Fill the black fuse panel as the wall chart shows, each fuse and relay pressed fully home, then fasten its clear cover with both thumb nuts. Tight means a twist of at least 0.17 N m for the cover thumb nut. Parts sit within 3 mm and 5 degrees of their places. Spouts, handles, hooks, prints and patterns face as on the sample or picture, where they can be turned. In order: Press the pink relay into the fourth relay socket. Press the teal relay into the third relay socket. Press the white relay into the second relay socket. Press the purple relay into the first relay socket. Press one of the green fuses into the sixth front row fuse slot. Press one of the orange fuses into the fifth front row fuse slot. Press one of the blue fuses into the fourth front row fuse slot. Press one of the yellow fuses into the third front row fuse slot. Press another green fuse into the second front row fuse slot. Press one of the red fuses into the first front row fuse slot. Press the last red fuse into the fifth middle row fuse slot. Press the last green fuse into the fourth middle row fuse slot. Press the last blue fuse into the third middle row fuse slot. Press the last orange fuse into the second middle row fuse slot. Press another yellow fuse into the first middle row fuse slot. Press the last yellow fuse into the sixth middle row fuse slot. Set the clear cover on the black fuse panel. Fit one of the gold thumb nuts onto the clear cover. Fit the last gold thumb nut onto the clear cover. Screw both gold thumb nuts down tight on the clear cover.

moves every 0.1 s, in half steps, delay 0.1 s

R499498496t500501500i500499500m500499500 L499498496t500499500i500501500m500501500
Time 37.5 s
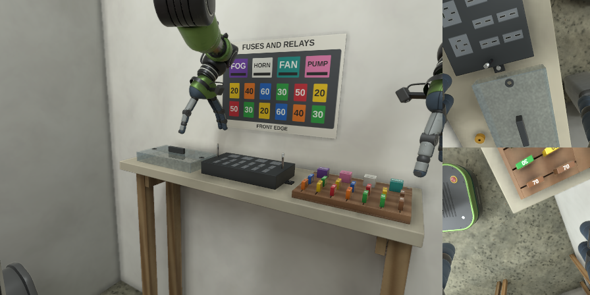C513 R599533372500600500580500559126t500425646i512574647m488574647e571451310 L490533469500600500420500441126t500575645i512426647m488426647e485461397

R505502493502506498500t500509500i500491500m500491500 L506498497510494498500t500491500i500509500m500509500
R515508485503516495500t500512500i500488500m500488500 L518498499523486494500t500488500i500512500m500512500
R525514473503528493500t500511499i500489499m500489499 L527498493537474489500t500489500i500511500m500511500
R533518461502536491500t500510499i500490499m500490499 L529496482542462486500t500489500i500511500m500511500
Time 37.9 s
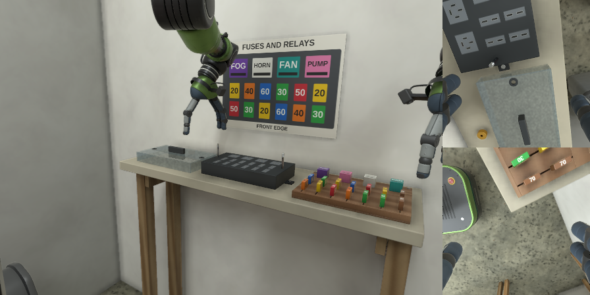C513 R600534371502600501583498555111t500435646i512563647m488563647e571452309 L491533470502600507423506437112t500565646i512436647m488436647e484462394

R535518450502544489500t500511500i500489500m500489500 L525492471539452482500t500489500i500511500m500511500
R535520447504548489500t500512500i500488500m500488500 L519490464535444479500t500489500i500511500m500511500
R532518443504552491500t500512500i500488500m500488500 L515490460526440477500t500496500i500503500m500503500
R530516443505552493500t500512500i500488500m500488500 L512492459520438476500t500483500i500513500m500513500
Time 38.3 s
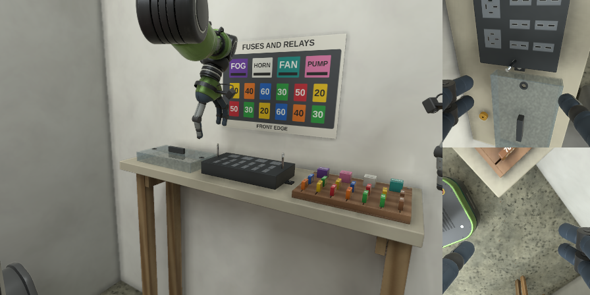C513 R606537364508600501595493532084t500449645i512550647m488550647e571459301 L496532466506595531445529422087t500552646i512449647m488449647e482471380

R527514440503554493500t500512500i500488500m500488500 L512494455514436477500t500497500i500503500m500503500
R523510439503552495500t500512500i500488500m500488500 L513498449508436476500t500484498i500513499m500513499
R517508438503552495500t500512500i500488500m500488500 L517500440501434475500t500505500i500497500m500497500
R512504437504552497500t500512500i500488500m500488500 L522502433495434476500t500506500i500496500m500496500
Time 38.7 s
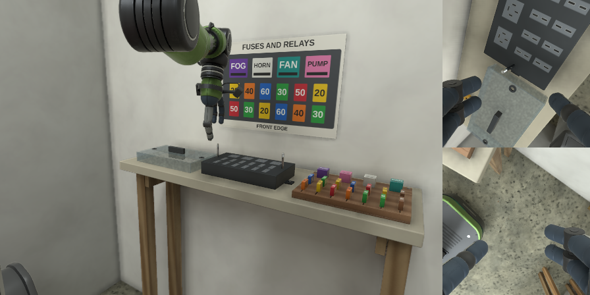C513 R611540355511599500599489504059t500461646i512538647m488538647e568467290 L498532460505591540477540411071t500543646i512456647m488456647e479476369

R508502435502554500500t500504499i500497499m500497499 L530504425489436476500t500509500
R504498434502554502500t500516495i500488497m500488497 L539504419485436476500
R500496435505552503500t500503500i500498500m500498500 L554506410481438477500
R496492436505552503500t500513497i500490498m500490498 L566506398475440478500
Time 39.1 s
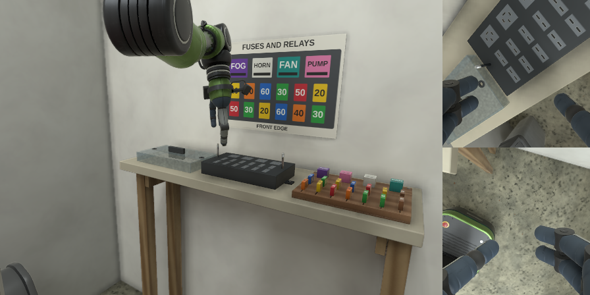C513 R613540344511599498596489473037t500473644i512527646m488527646e564472279 L503532448503593538518537409080t500549646i512452647m488452647e477478359

R492490436505552505500t500497502i500500501m500500501 L573506382470448481500
R486486439503552507500t500507498i500494499m500494499 L575504372464458484500
R482484440505552507500t500494503i500503502m500503502 L567502373464470491500
R479482443506550509500 L555500382467480496500
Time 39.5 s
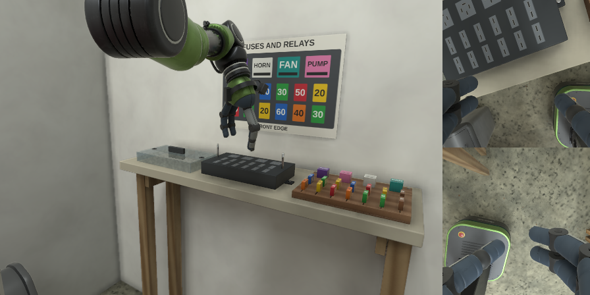C513 R611538333507600498581493441023t500481643i512521645m488521645e557477268 L516534426503598521552516416080t500549645i512452647m488452647e475480349

R478482449506546509500t500494502 L540500401473490499500
R480482459504538509500 L528500421478496500500
R485486472503528506500 L516498448486498501500
L507498472
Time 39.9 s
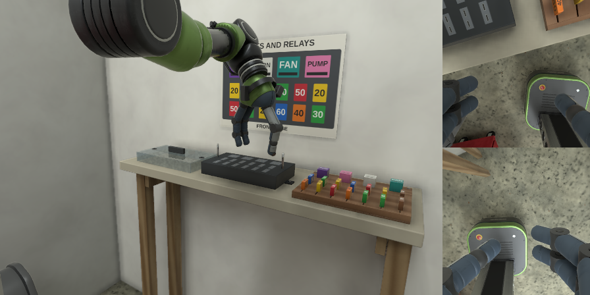C513 R608535324501600500563499422032t500475646i512524647m488524647e549479260 L523534409503600506558503419080t500550645i512452647m488452647e473480343

R495496495
hold
hold
hold
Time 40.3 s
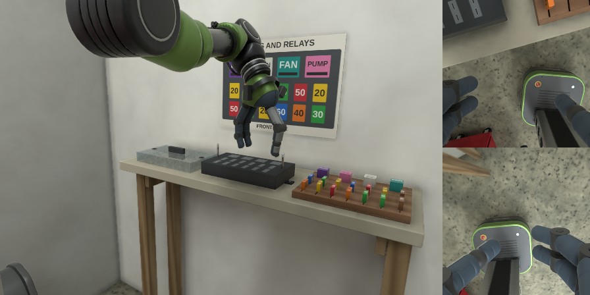C513 R607535323500600500559500419032t500475646i512524647m488524647e547479258 L524534407502600504558502419080t500550645i512452647m488452647e473480342

hold
R499498496
L497498496
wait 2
R498498498
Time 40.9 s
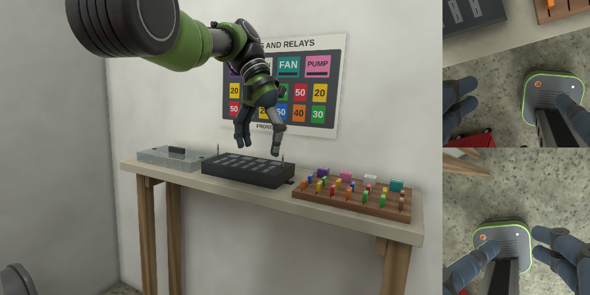C513 R607535323500600500559500420032t500475646i512524647m488524647e547479258 L524534407502600504558502419080t500550645i512452647m488452647e473480342

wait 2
B501501501
B504506505
B509515512
B515525520
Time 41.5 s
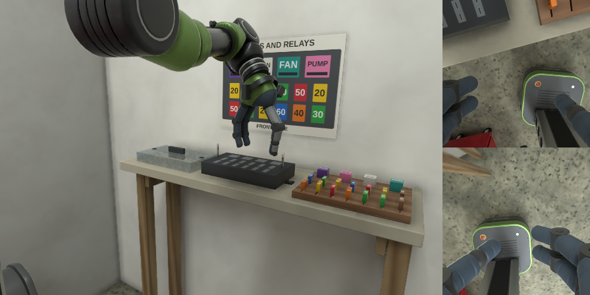C513 R606535325500600501560500420032t500475646i512524647m488524647e547479260 L523533408502600504559502419080t500550645i512452647m488452647e473480343

B521535527
B526544534
B529551539
B531555543
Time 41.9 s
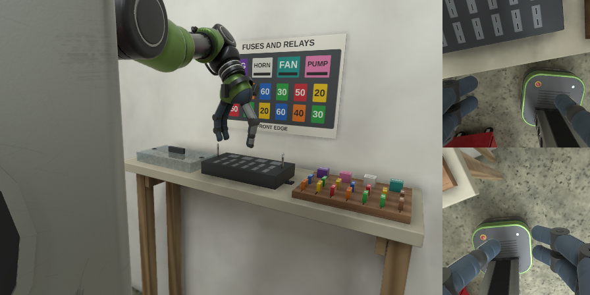C513 R601535349500600501566500425032t500475646i512524647m488524647e547479280 L512533426502600504565502424080t500550645i512452647m488452647e466480358

B532557545
B532557546
B532556544
B530553542
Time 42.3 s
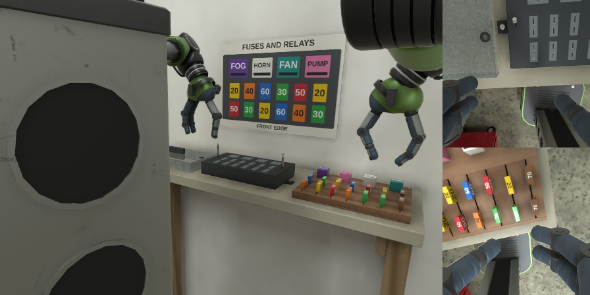C513 R586535397500600500576500435032t500475646i512524647m488524647e543479315 L486534459502600504575501434080t500549645i512452647m488452647e453480381

B528548538
L500498498 B524541533
L500496496500500500500 B519533526
B514523518
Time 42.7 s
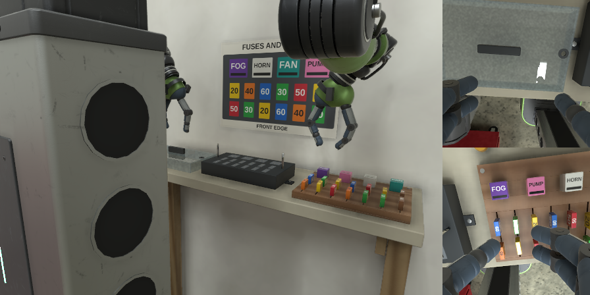C513 R571535426501600500582499443032t500475646i512524647m488524647e536479345 L466534479501600504581501442080t500550645i512452647m488452647e439480400

L504494490 B508512510
hold
hold
hold
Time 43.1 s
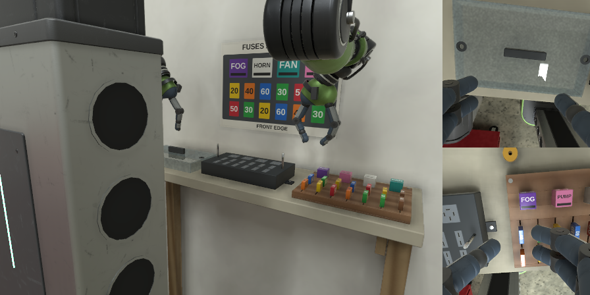C513 R565535436500600500584500446032t500475646i512524647m488524647e533479354 L458534485501600504583501445080t500549645i512452647m488452647e434480406

hold
hold
hold
hold
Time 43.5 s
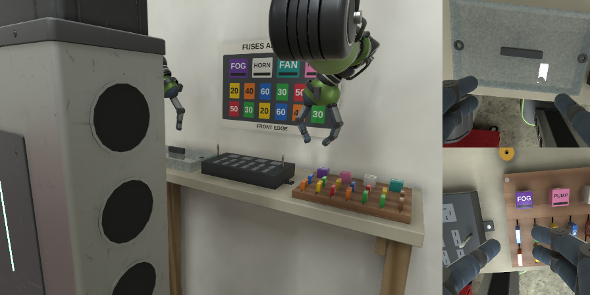C513 R566535435500600500584500446032t500475646i512524647m488524647e533479354 L459533484501600504583501445080t500550645i512452647m488452647e434480406

hold
hold
hold
hold
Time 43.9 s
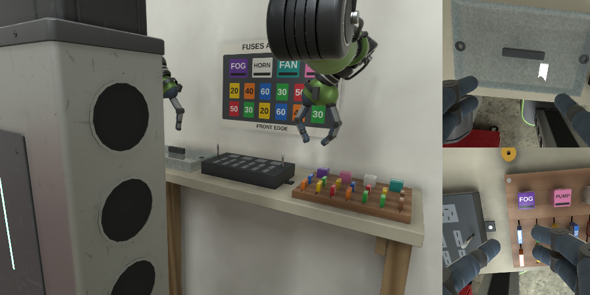C513 R566535436500600500584500446032t500475646i512524647m488524647e533479354 L458533485501600504583501445080t500549645i512452647m488452647e434480406

hold
R502486498
R509474495
R534472492
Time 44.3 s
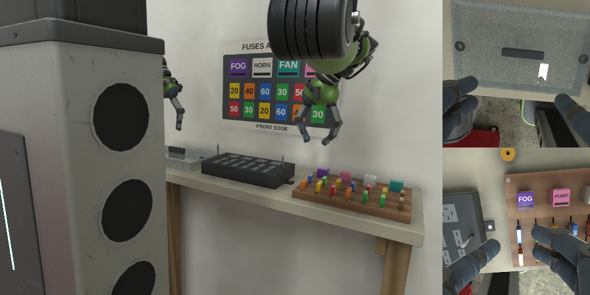C513 R566534436500600500584500446032t500475646i512524647m488524647e533479354 L459534485501600504583501445080t500550645i512452647m488452647e434480406

R562486484500502500500
R585518480
R591548477
R578572483
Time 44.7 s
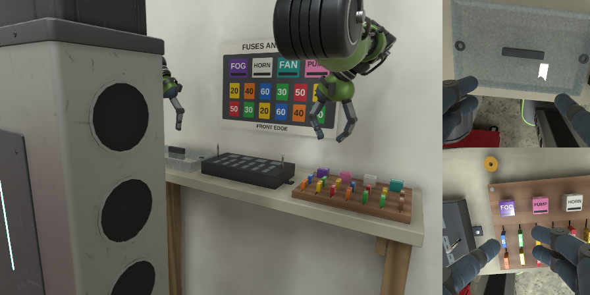C513 R577533434500600500584500445032t500475646i512524647m488524647e536479356 L458533485501600504583501445080t500549645i512452647m488452647e434480406

R555582487
R530576491
R513558494
R503534496
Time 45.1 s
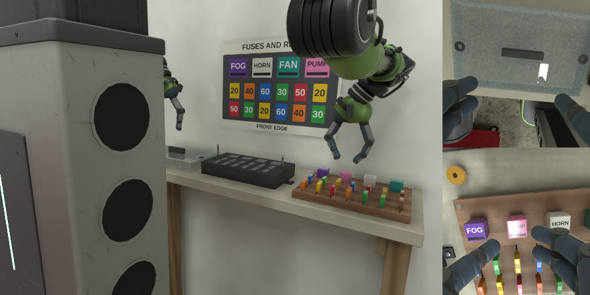C513 R586546432500600500584500445032t500475646i512524647m488524647e541478360 L459533485501600504583501445080t500550645i512452647m488452647e434480406

hold
hold
hold
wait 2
R500512500500502500500
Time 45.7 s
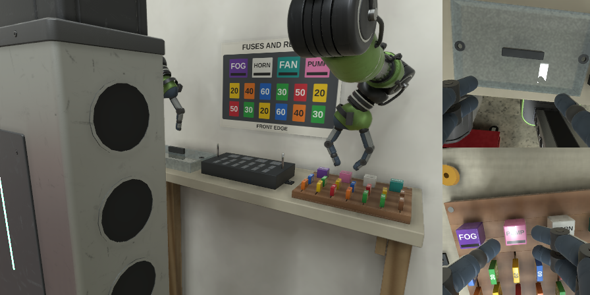C513 R586549432500600500584500445032t500475646i512524647m488524647e542477360 L459533485501600504583501445080t500549645i512452647m488452647e434480406

R500524502
R500532502
R500530502
R500520500
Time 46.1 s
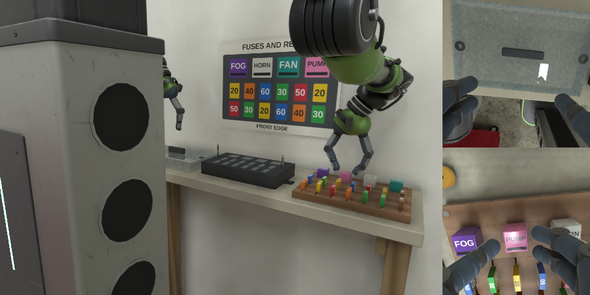C513 R586553432500600500583500444032t500475646i512524647m488524647e543477361 L459533485501600504583501445080t500550645i512452647m488452647e434480406

hold
hold
hold
R498500498t500505500i500495500m500495500
R497500495
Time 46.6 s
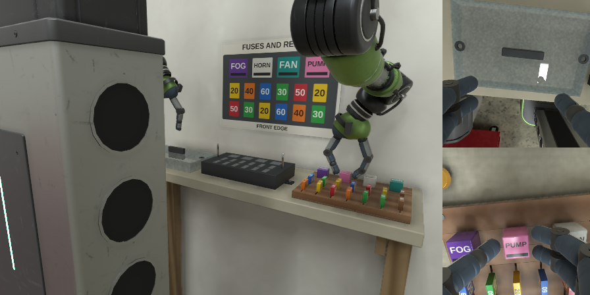C513 R586555432500600500583500444032t500475646i512524647m488524647e543477362 L459533485501600504583501445080t500550645i512452647m488452647e434480406

Rt500505500i500494500m500494500
R498500498t500501500i500497500m500497500
Rt500513495i500491497m500490497
R500498498t500524489i500482493m500482493
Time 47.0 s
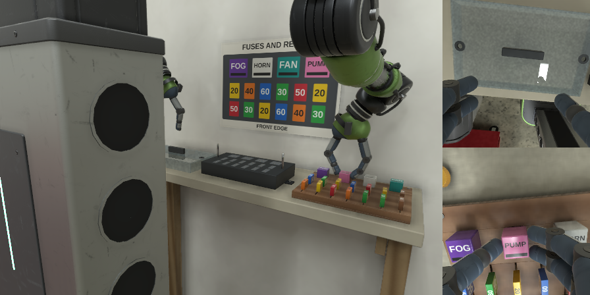C513 R586556432500600500583500444024t500478646i512520647m488520647e543477362 L459533485501600504583501445080t500550645i512452647m488452647e434480406

R498488498t500529485i500478490m500478490
R498474500t500526488i500479491
R489456504t500526488i500477490
R478444510t500526487m500477490
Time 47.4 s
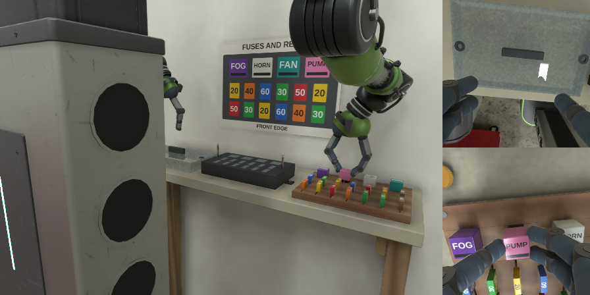C513 R586553432500600500583500444021t500481644i512519647m488519647e543477361 L459534485501600504583501445080t500549645i512452647m488452647e434480406

R453438524
R430440539498500498500
R410452549496500497500
R401462556496500497500
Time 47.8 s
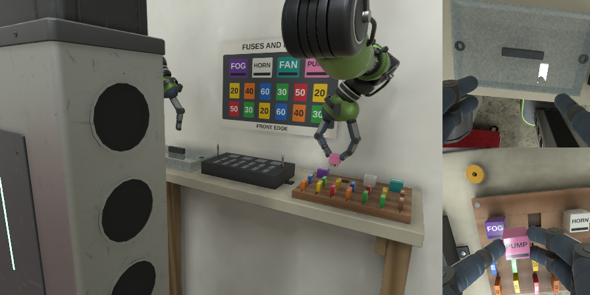C513 R578543437501600500583499444021t500481644i512519647m488519647e539478360 L459533485501600504583501445080t500550645i512452647m488452647e434480406

R394476559497500495500
R392486560
R394498559499500496500
R401506556498500498500
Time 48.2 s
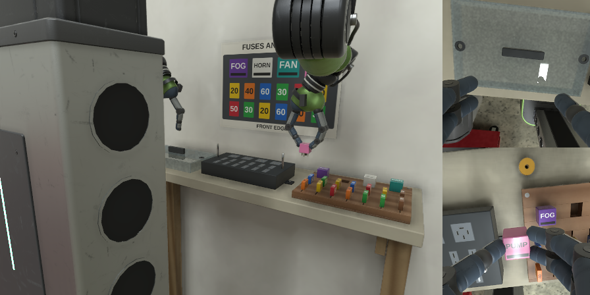C513 R560539447504600497583495445021t500481644i512519647m488519647e535478361 L459534485501600504583501445080t500550645i512452647m488452647e434480406

R414518548498500498500t500527487i500476489m500476489
R430526539
R457530523
R478528508
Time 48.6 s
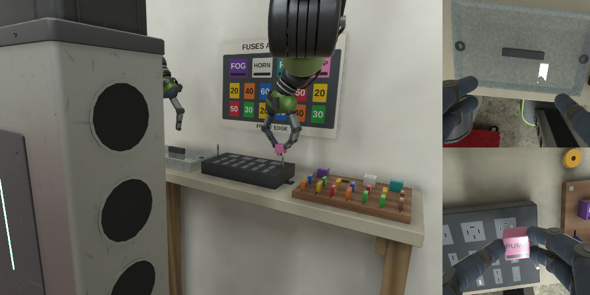C513 R546543456506600496583493445020t500481644i512519646m488519647e533478365 L458534485501600504583501445080t500550645i512452647m488452647e434480406

R494518501
hold
hold
hold
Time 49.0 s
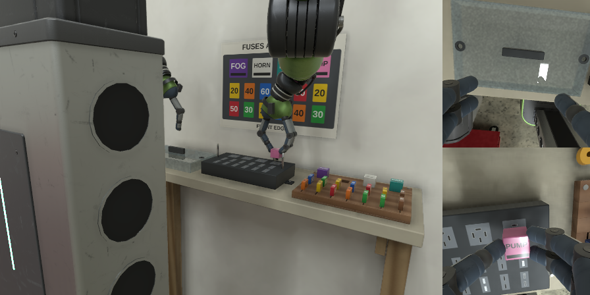C513 R544546456505600496583493445020t500481644i512519646m488519647e533477366 L459533485501600504583501445080t500550645i512452647m488452647e434480406

R500504498504500499500
R502508498507500497500
R500512498507498497500
R500512498
R501516496
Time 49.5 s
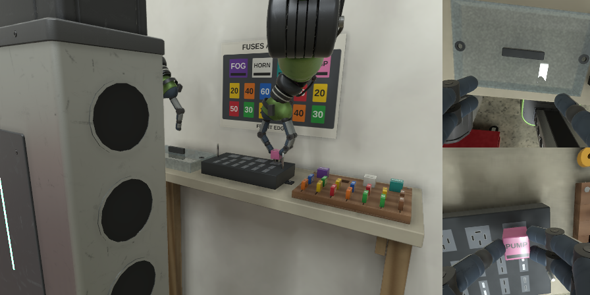C513 R545547457506600499583494445020t500481644i512519646m488519647e532478365 L458534485501600504583501445080t500549645i512452647m488452647e434480406

R501518496
hold
hold
Ri500475489m500475489
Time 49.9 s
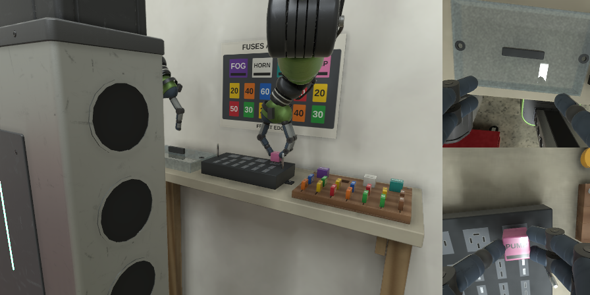C513 R544549457507600500583494445020t500481644i512519646m488519646e532478365 L458533485501600504583501445080t500550645i512452647m488452647e434480406

hold
Rt500528486i500474488m500474489
hold
R501512496
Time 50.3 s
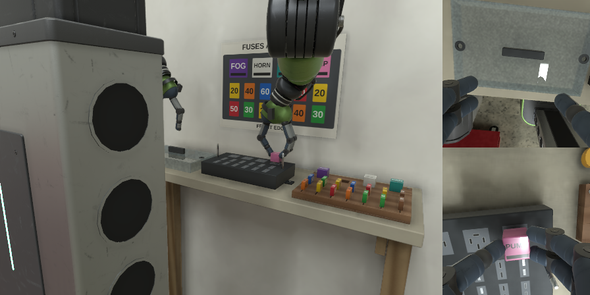C513 R544549457507600500583494445020t500481644i512519646m488519646e532478365 L458534485501600504583501445080t500550645i512452647m488452647e434480406

R501520496
R501526496
R501532496
R501534496t500530485i500474489
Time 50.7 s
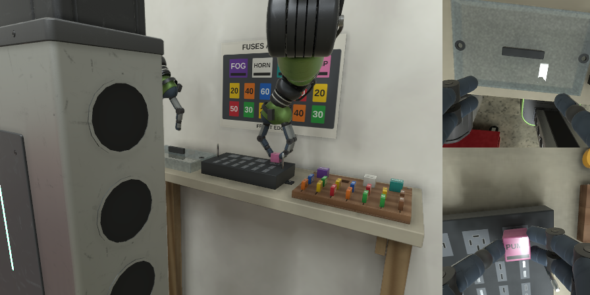C513 R544550457507600500583494445020t500482644i512519646m488519646e533477366 L458533485501600504583501445080t500550645i512452647m488452647e434480406

R501532496t500530484
R503520496t500530484
R503508496
R503502496
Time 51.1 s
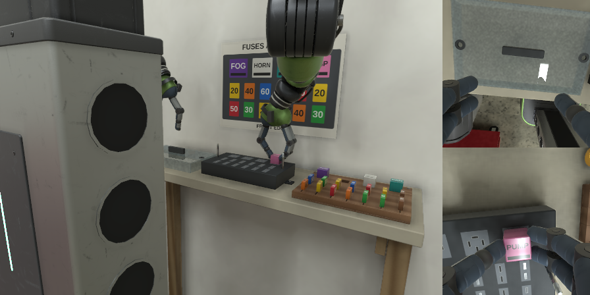C513 R544551457507600500583494445020t500482643i512520646m488520646e533477366 L458533484501600504583501445080t500549645i512452647m488452647e434480407

hold
hold
hold
hold
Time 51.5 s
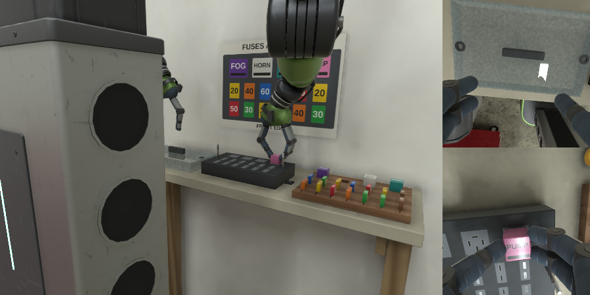C513 R544551457507600499583494445020t500482643i512520646m488520646e533478366 L458534485501600504583501445080t500550645i512452647m488452647e434480407

R503502496t500516493i500486495m500486495
R503500496t500501500i500499500m500499500
Rt500499500i500501500m500501500
Rt500498500i500503500m500503500
hold
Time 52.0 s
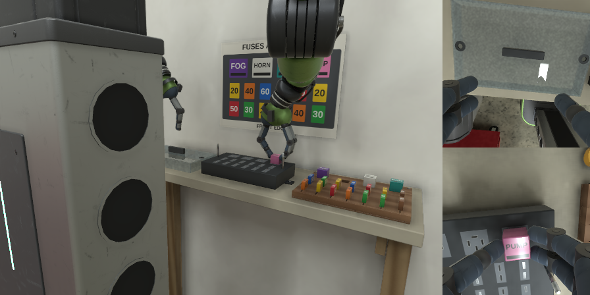C513 R544551457507600500583494445023t500480644i512520647m488520646e533478365 L458533485501600504583501445080t500549645i512452647m488452647e434480406

R500498498
R501486496
R505472495
R521458483
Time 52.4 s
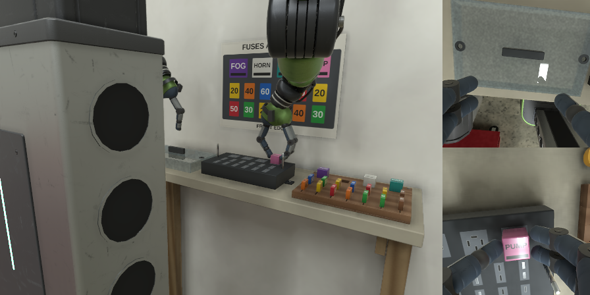C513 R545550457507600500583494445027t500478644i512523647m488523646e533478365 L459533485501600504583501445080t500549645i512452647m488452647e434480406

R544452469t500501499
R571456452t500500501i500501500m500501500
R592464441500502502500t500498501
R605476433499502504500t500497502i500501500
